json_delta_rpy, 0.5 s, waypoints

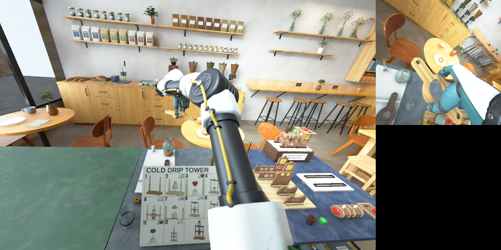R 503 -678 1135, -9 1 -100, 31 -95 -4, 76, tips 15 2 124, 24 93 126, 6 94 125, -10 43 56, -22 42 51. Base. Head -57 23. Camera 86 -84 1416, 46 -77 -43, -84 -54 7

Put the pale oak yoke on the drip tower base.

{"arm": {"position": {"x": -0.1, "y": -0.1, "z": 0.0}, "grip": 0.64, "thumb": {"thumb_x": 0.5, "thumb_y": 27.0, "thumb_z": -1.9}, "index": {"index_x": -1.8, "index_y": -15.0, "index_z": 0.7}, "middle": {"middle_x": 0.5, "middle_y": -13.0, "middle_z": -1.0}, "ring": {"ring_x": -0.2, "ring_y": -0.2, "ring_z": -0.1}, "little": {"little_x": 0.6, "little_y": -0.8, "little_z": 0.8}}, "base": {"forward": -110.4, "left": -47.1, "turn_left": -2.9}, "head": {"pan": 0.1, "tilt": 0.0}}
